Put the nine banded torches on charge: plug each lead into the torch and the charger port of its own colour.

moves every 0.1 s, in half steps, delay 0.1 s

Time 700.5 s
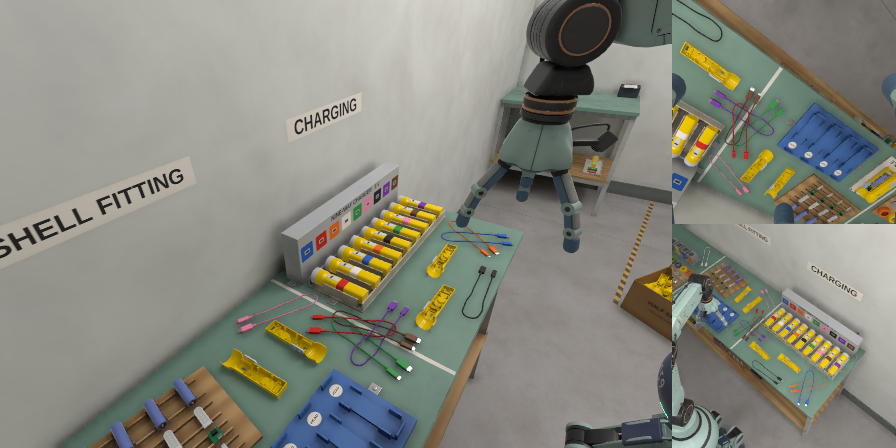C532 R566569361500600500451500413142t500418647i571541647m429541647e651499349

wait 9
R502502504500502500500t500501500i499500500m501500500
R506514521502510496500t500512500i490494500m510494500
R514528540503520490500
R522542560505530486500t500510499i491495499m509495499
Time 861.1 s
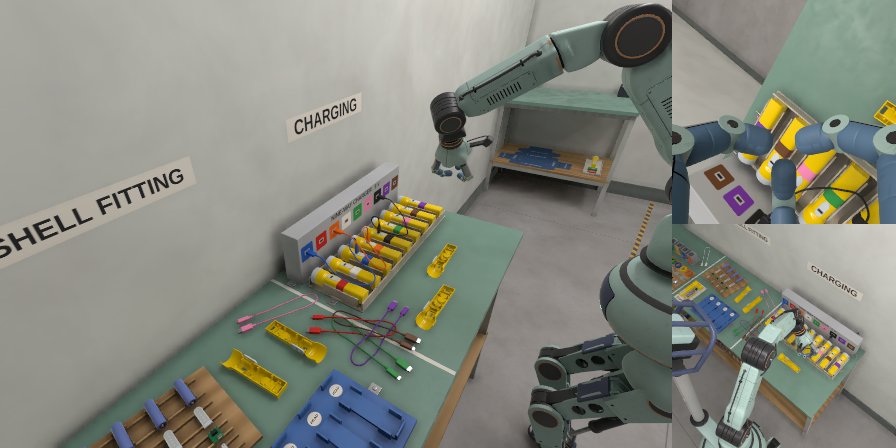C532 R584608485533583545451556433018t500483633i515508633m485508633e635516430

B496539499
R502500498 B496538500
B496538500
B496539500
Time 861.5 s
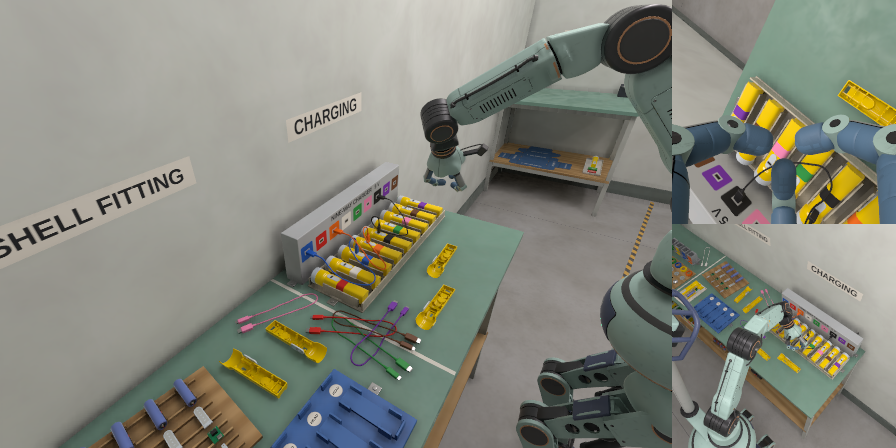C532 R575608470534583545451556433018t500483633i515508633m485508633e626516415

B496539500
B496540500
B496539499
B496539499
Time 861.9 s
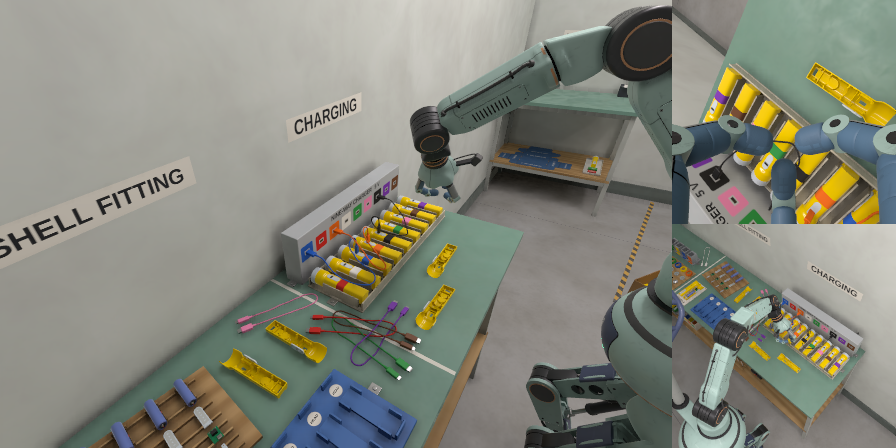C532 R566608455534583545451556433018t500483633i515508633m485508633e617516400

B496538500
B496537500
B496537500
B496536500
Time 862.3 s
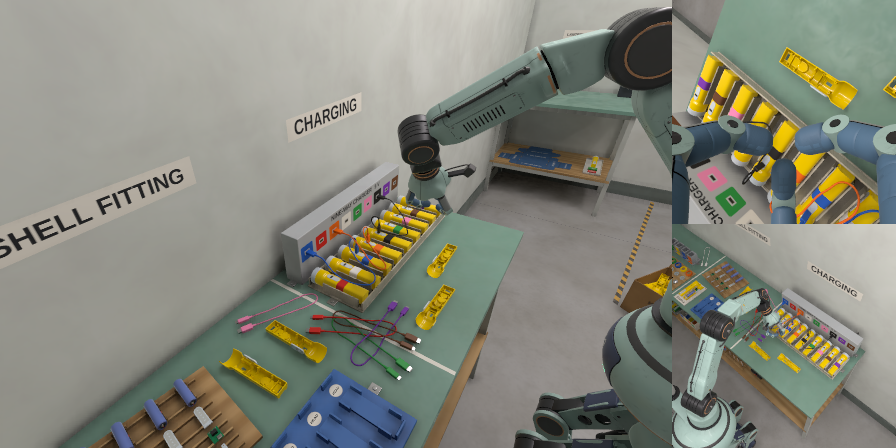C532 R558608440534583545451556434018t500483633i515508633m485508633e609516386

B497535500
B497533500
B497532499
B497531499
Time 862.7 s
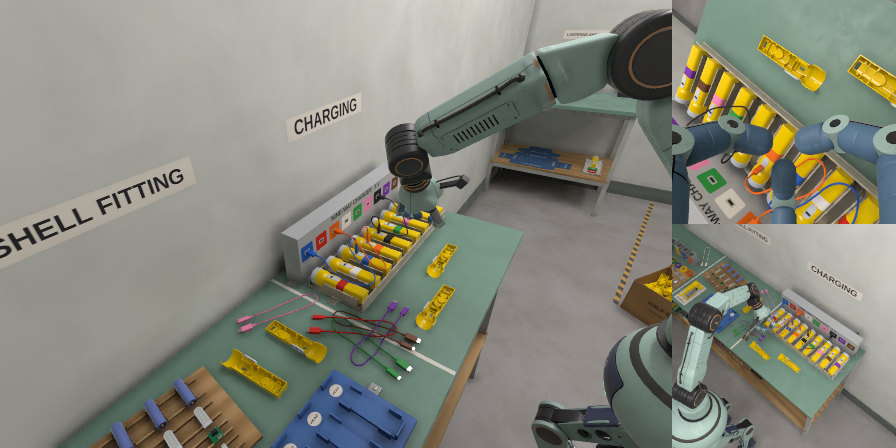C532 R550608427534583545451556434018t500483633i515508633m485508633e601516372

B497530500
B497527500
B497525500
B498523500
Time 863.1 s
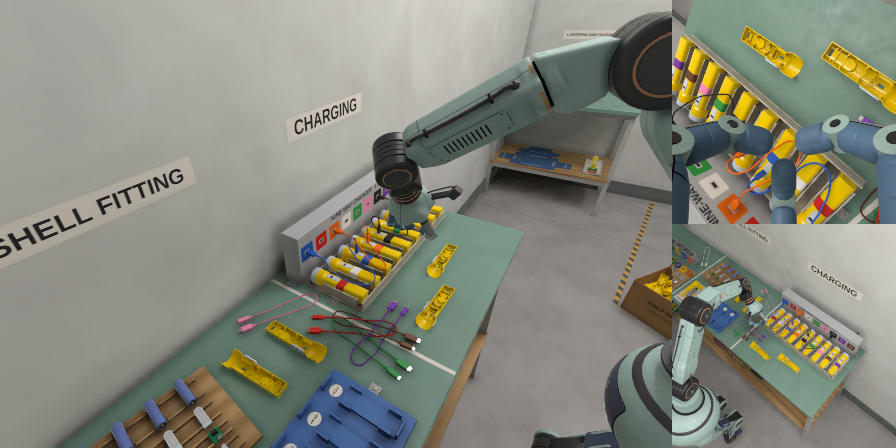C532 R543608416534583545451556434018t500483633i515508633m485508633e594516361

B498522500
B498520500
B498517500
B498514500
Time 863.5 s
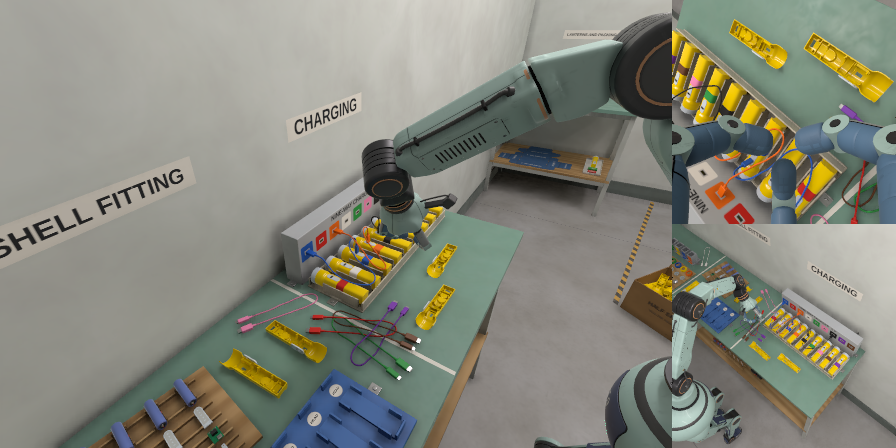C532 R538608407534583545451556434018t500483633i515508633m485508633e588516351

B499512500
B499510500
B499508500
B499505500
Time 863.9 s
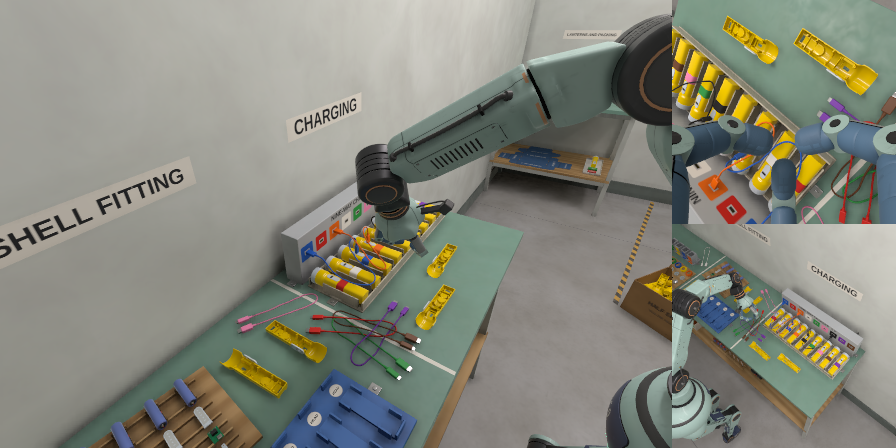C532 R535608403534583545451556434018t500483633i515508633m485508633e586516348

B500503500
hold
hold
hold
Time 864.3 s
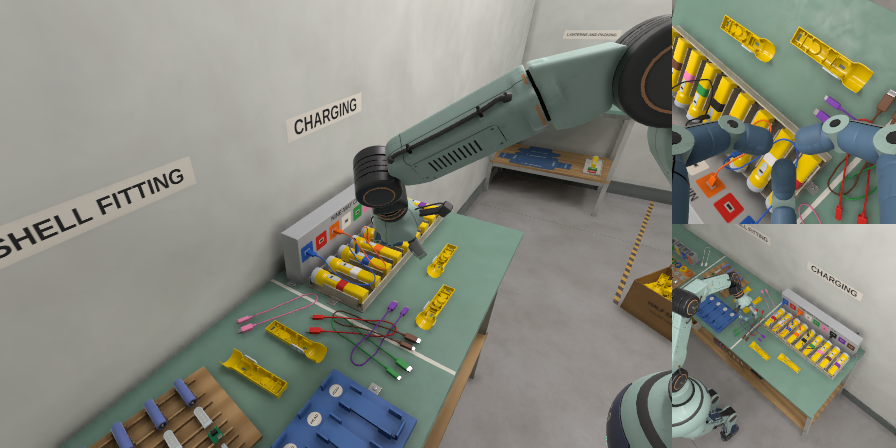C532 R535608401534583545451556434018t500483633i515508633m485508633e585516346

hold
R496522502
R492548503
R487568505
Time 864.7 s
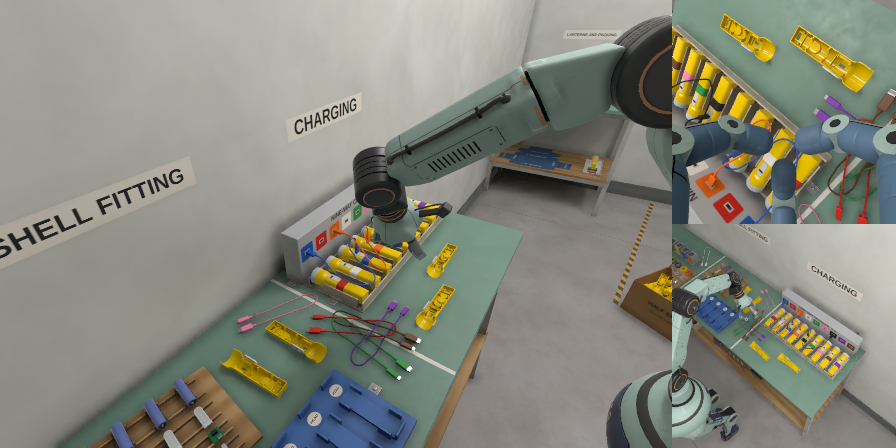C532 R534612402534583545451556434018t500483633i515508633m485508633e583518348

R485582507
R485596509
R483600508
R483596506
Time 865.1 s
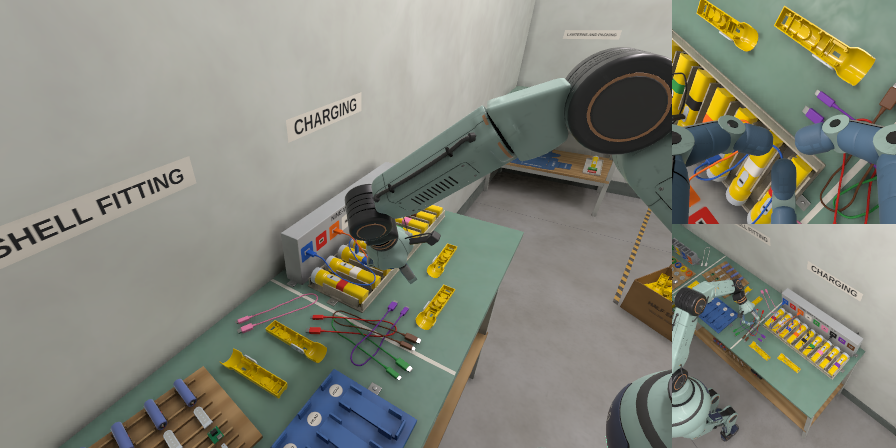C532 R531628403534583545451556434018t500483633i515508633m485508633e576525350

R485588505500498502500
R489572505
R492558503
R494540503
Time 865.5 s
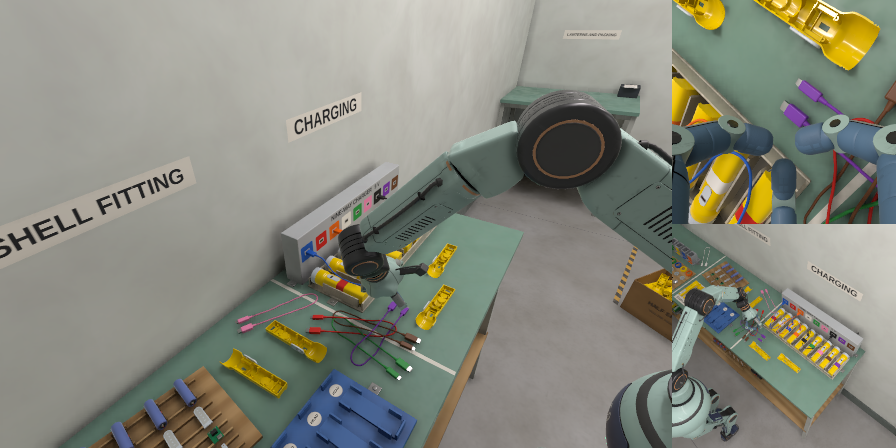C532 R528647404534583545451556433018t500483633i515508633m485508633e567537354

R494526501
R498512500
hold
hold
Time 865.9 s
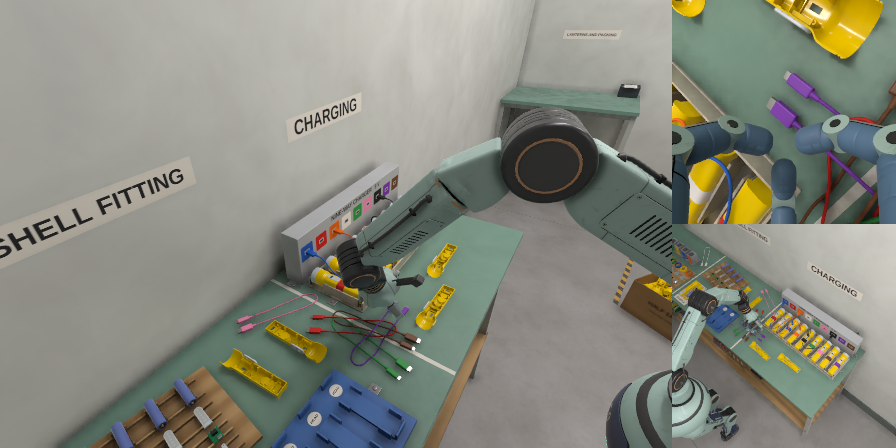C532 R527654405533583545451556433018t500483633i515508633m485508633e565541355

Ri496498501
hold
Ri496498501
Ri496498501
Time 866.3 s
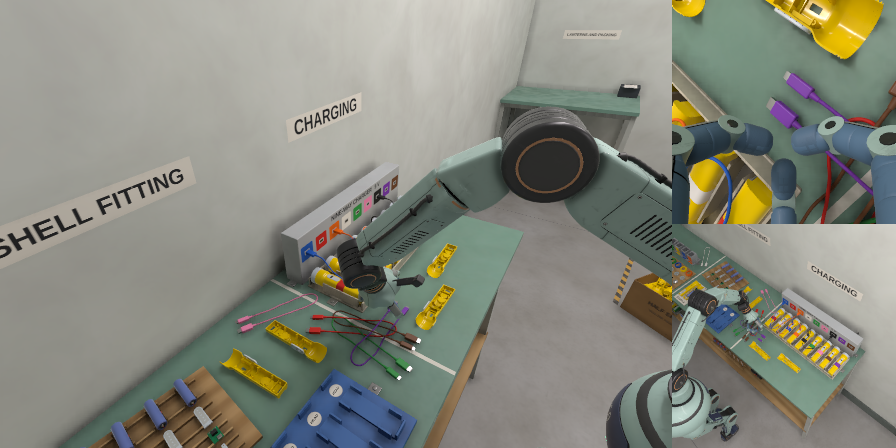C532 R527654405533583545451556433016t500483633i512507634m485508633e565541355

Ri496498501
Ri496498501
Ri498499501
Ri500500502
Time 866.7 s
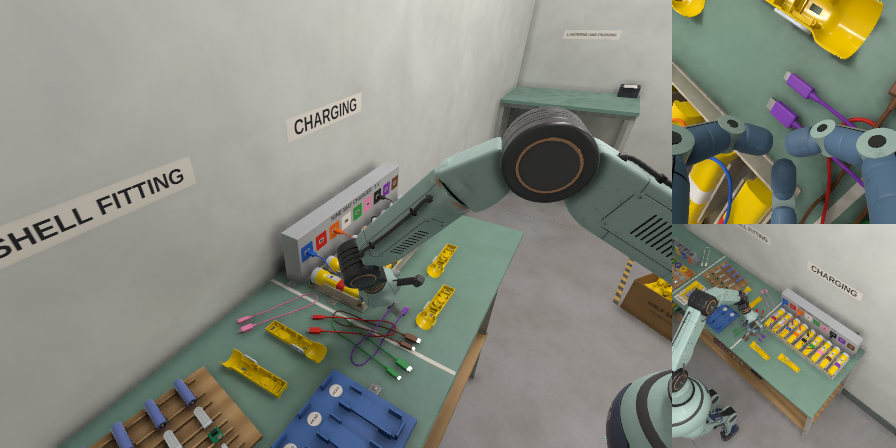C532 R527654405533583545451556433013t500483633i509505637m485508633e565541355

Ri501501503
hold
Ri502501503
Ri502501503
R500502500500498500500i502501503
R498508500496486504500i502501503
R498514500489472505500i502501503
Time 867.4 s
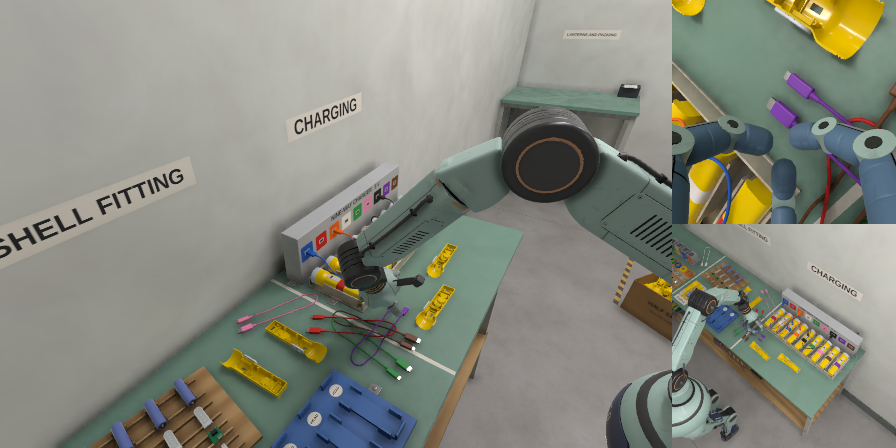C532 R527654405532583545452555432016t500483633i511507642m485508633e565541355

R498518502485460509500i503501503
R498522502483454508500i503502503
R498526502485466507500i503502502
R498530500492482503500i502501502
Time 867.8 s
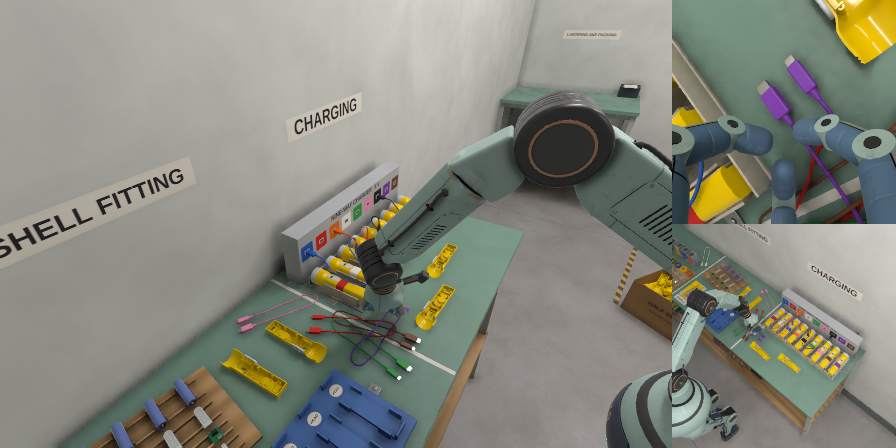C532 R526659405514589542472545415018t500483633i515508645m485508633e569537356

R507526495
R513516489500498500500
R519508486
R526504482i503502501
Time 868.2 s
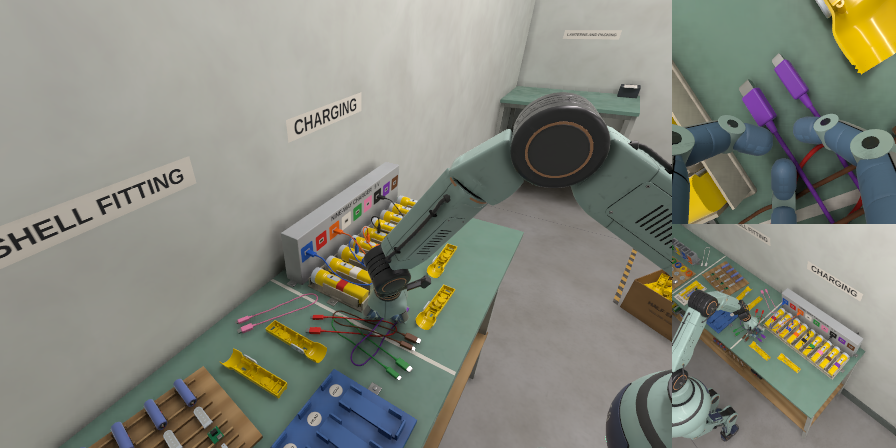C532 R528663403511590541476543413018t500483633i514507646m485508633e569537357

R526500482i506505502
R522496484i508507503
R511488491i508509503
R500484500i507508503
